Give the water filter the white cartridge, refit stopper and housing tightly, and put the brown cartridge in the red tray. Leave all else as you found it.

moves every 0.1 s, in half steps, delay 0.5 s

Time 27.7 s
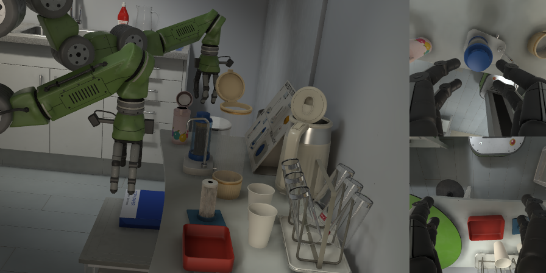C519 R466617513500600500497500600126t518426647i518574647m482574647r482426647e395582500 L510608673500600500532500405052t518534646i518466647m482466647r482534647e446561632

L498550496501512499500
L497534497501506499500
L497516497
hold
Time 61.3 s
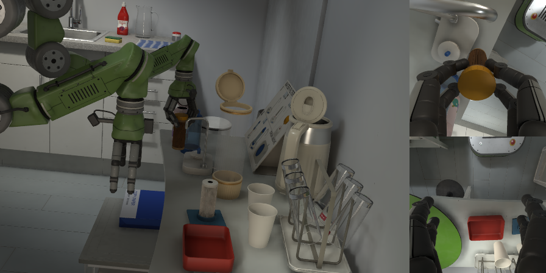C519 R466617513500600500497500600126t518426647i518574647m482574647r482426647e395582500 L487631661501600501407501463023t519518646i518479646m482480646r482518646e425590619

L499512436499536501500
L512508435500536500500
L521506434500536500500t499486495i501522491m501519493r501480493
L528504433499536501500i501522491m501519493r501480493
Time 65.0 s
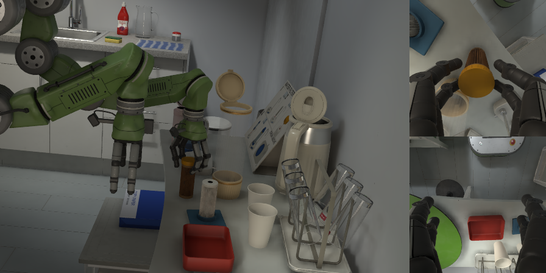C519 R466617513500600500497500600126t518426647i518574647m482574647r482426647e395583500 L501643604500600500425500566049t518533647i518468647m482467646r482533647e425593601

L532482428
L538486415
L538490410
L538494410
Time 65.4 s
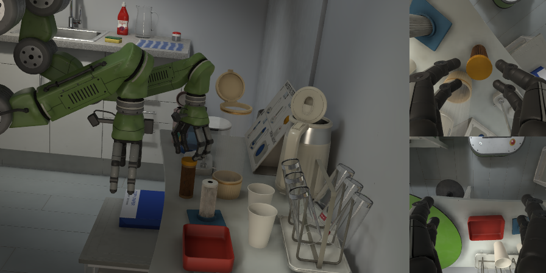C519 R466617513500600500497500600126t518426647i518574647m482574647r482426647e395583500 L503633601500600500425500566051t518533647i518466647m482466646r482534647e428589600

L535496415
L528496433
L518498454
L508498477
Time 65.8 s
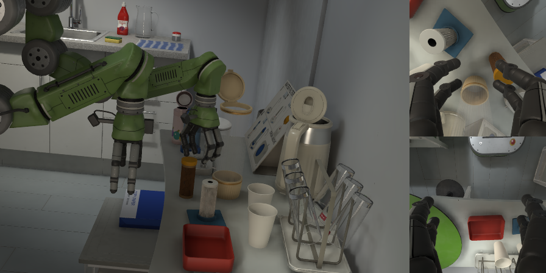C519 R466617513500600500497500600126t518426647i518574647m482574647r482426647e395583500 L510630584500600500425499566051t518534647i518466647m482466646r482534647e436586594

L503498494
hold
hold
hold
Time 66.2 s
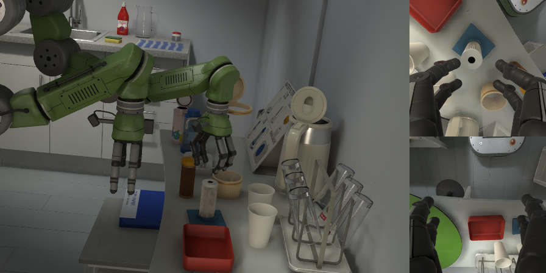C519 R466617513500600500497500600126t518426647i518574647m482574647r482426647e395583500 L517629569499600501425499566051t518534647i518466647m482466646r482534647e444583587

L497498500
L497508500
L494522500
L493540499i500501500r500499500
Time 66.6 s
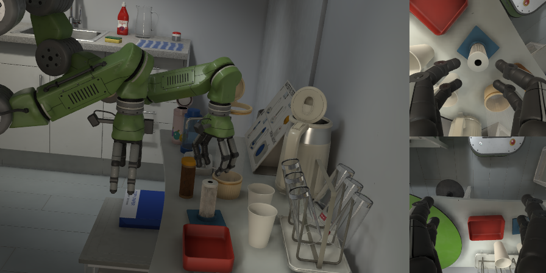C519 R466617513500600500497500600126t518426647i518574647m482574647r482426647e395583500 L518629568500600500425500566051t518534647i518466647m482466646r482534647e444583587

L493558499
L494558500
L497546500
L499526501
L499508501
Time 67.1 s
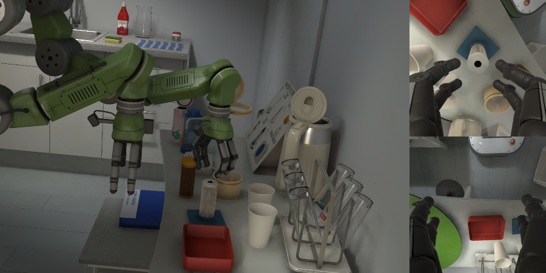C519 R466617513500600500497500600126t518426647i518574647m482574647r482426647e395583500 L517633568500600500425500566051t518534647i518466647m482466646r482534647e443586587

hold
hold
Lt500495500i500506500m500505500r500494500
Lt500489500i500511500m500511500r500489500
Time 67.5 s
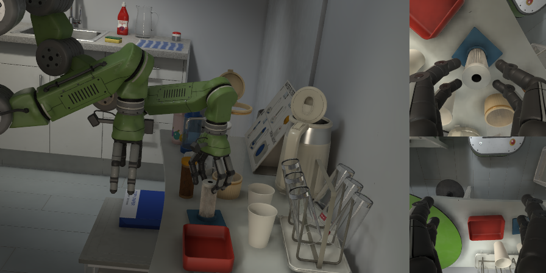C519 R466617513500600500497500600126t518426647i518574647m482574647r482426647e395583500 L517644568500600500425500566050t518534647i518467647m482466646r482533647e442590587

Lt500488500i500512500m500512500r500488500
Lt500488500i500512500m500512500r500488500
Lt500495500i500502500m500505500r500496500
Lt500497499i500507498m500506498r500494498
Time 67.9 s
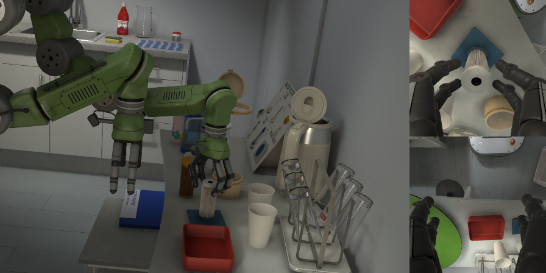C519 R466617513500600500497500600126t518426647i518574647m482574647r482426647e395583500 L517645568500600500425500566048t518533647i518468647m482467646r482532647e442590587

L497500500t500492496i500515494m500514494r500486494
Lt500487494i500522491m500521491r500479491
Li500520492m500519493
hold
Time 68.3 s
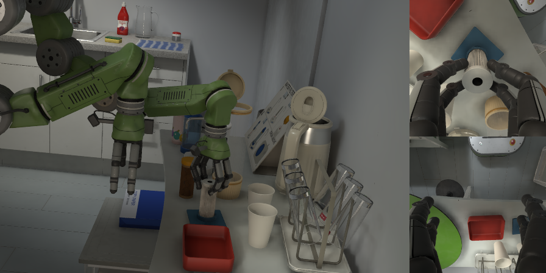C519 R466617513500600500497500600126t518426647i518574647m482574647r482426647e395583500 L517645568500600500425500566026t518520647i518478647m482478647r482522647e442590587

Lt500489496
hold
hold
hold
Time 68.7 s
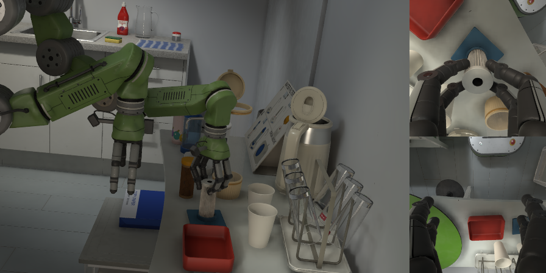C519 R466617513500600500497500600126t518426647i518574647m482574647r482426647e395583500 L517645568500600500425500566022t519518645i518481646m482480645r482520646e442590587

L499498501
L499500504
hold
hold
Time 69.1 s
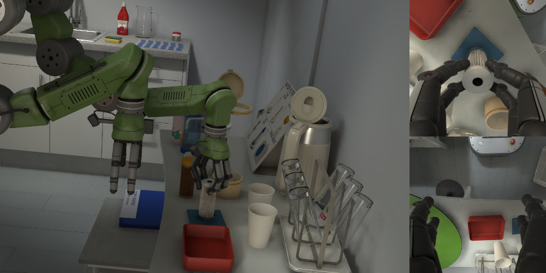C519 R466617513500600500497500600126t518426647i518574647m482574647r482426647e395583500 L517645568500600500425500566022t519518645i518481646m482480645r482520646e442590587

hold
L497480500
L496464502
L488462507
L474466519
L450470538
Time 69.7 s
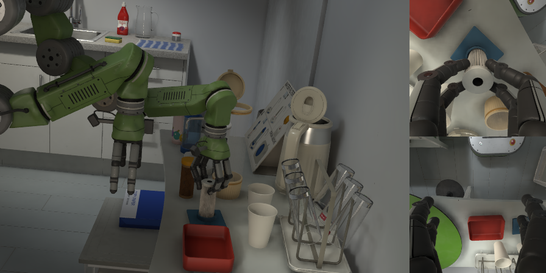C519 R466617513500600500497500600126t518426647i518574647m482574647r482426647e395583500 L517645568500600500425500566022t519518645i518481646m482480645r482520646e442590588

L430474557
L417480571
L416484575
L419488578
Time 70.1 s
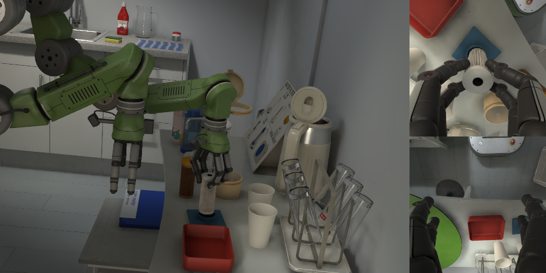C519 R466617513500600500497500600126t518426647i518574647m482574647r482426647e395583500 L515639570501600500425500566022t519518646i518481646m482481645r482520646e440589589

L428492580
L443496587
L458498595
L471498604t499489496i501519493m501517494r501481493
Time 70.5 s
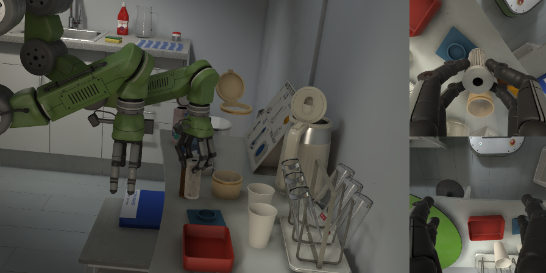C519 R466617513500600500497500600126t518426647i518574647m482574647r482426647e395583500 L500633582501600499425501566022t519518646i518481646m482481645r482520646e424592595

L480496610i501519493m501517494r501481493
L481492611i501519493m501517494r501481493
L480488612i501519493m501517494r501481493
L480486612i501519493m501517494r501481493
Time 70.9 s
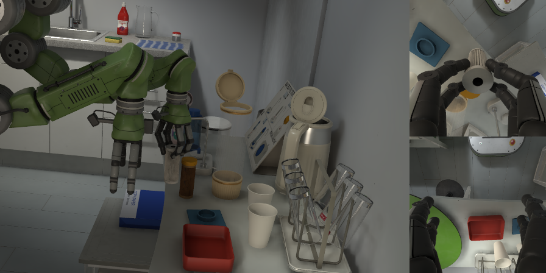C519 R466617513500600500497500600126t518426647i518574647m482574647r482426647e396583500 L487632600501600499425501566022t519518646i518481646m482481645r482520646e412592600

L480482610i501519493m501517494r501481493
L484480602i501519493m501517494r501481493
L493482595i502519493m502517494r502481493
L516486586i502519493m502517494r502481493
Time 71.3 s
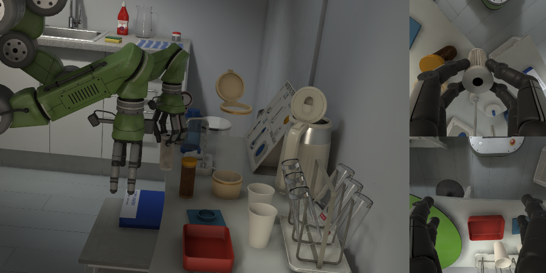C519 R466617513500600500497500600126t518426647i518574647m482574647r482426647e396583500 L482631624500600499425501566022t519518646i518481646m482481645r482520646e411590605

L539494578i502519493m502517494r502481493
L563498570i502519493m502517494r502481493
L578500563i502519493m502517494r502481493
L587502557i502519493m502517494r502481493
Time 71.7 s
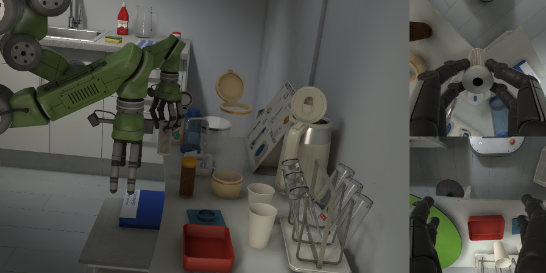C519 R466617513500600500497500600126t518426647i518574647m482574647r482426647e396583500 L479627647500600499425501566021t519518646i518481646m482481645r482520646e416586612

L589504548i502519493m502517494r502481493
L575504534i502519493m502517494r502481493
L554504521i502519493m502517494r502481493
L529502508i502519493m502517494r502481493
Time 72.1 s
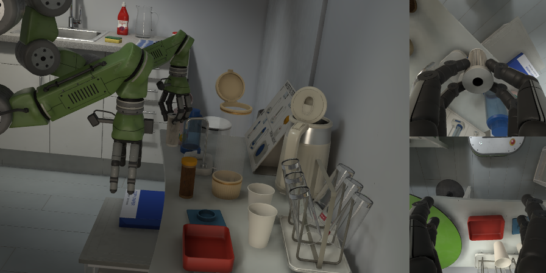C519 R466617513500600500497500600126t518426647i518574647m482574647r482426647e396583500 L490626663499600499425500566021t519518646i518481646m482481645r482520646e430582624

L508498500i502519493m502517494r502481493
Li502519493m502517494r502481493
Li502519493m502517494r502481493
Li502519493m502517494r502481493
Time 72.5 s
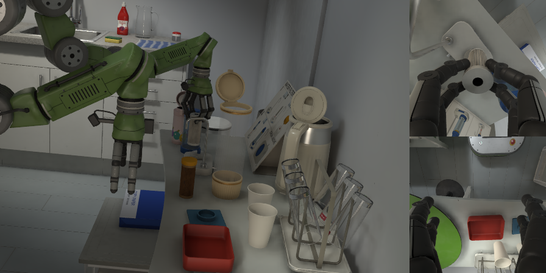C519 R466617513500600500497500600126t518426647i518574647m482574647r482426647e395583500 L507628673499600499425500566021t519518646i518481646m482481645r482520646e444576632

Lt498489496i502519493m502517494r502481493
L500500497i502519493m502517494r502481493
Li502518493m502517494r502481493
L498498496i502518492m502517493r502481493
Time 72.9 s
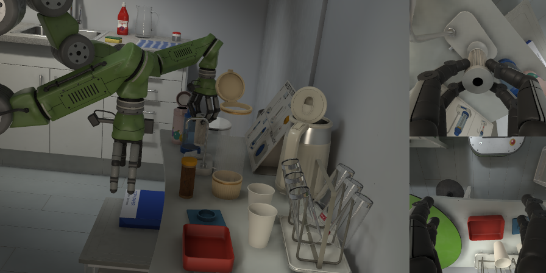C519 R466617513500600500497500600126t518426647i518574647m482574647r482426647e395583500 L509628673500600500425500566021t519518646i518481646m482481645r482520646e445576632

Li502518492m502517493r502482493
Li502518492m502517493r502482493
Li502518493m502517493r502481493
L499502499i502518493m502517494r502481493
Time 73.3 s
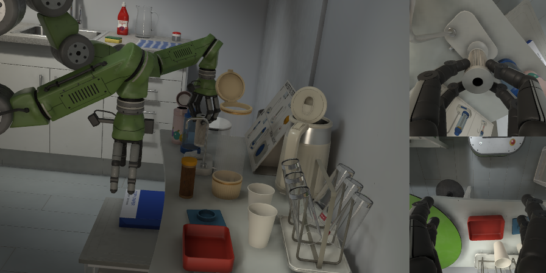C519 R466617513500600500497500600126t518426647i518574647m482574647r482426647e395583500 L510629673500600500425500566022t518519646i518481646m482480646r482520646e445576632

L496512499t499489495i502518493m502517494r502481493
L496522499i502518493m502517494r502481493
L496530499i502518493m502517494r502481493
L499528499i502518493m502517493r502482493
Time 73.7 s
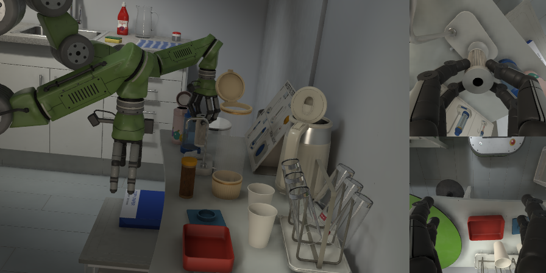C519 R466617513500600500497500600126t518426647i518574647m482574647r482426647e395583500 L510629673500600500425500566022t518519646i518481645m482481645r482520646e445577632

L497524497i502518493m502517494r502482493
L497514497i502518493m502517494r502481493
Li502518493m502517494r502481493
Li502518493m502517493r502482493
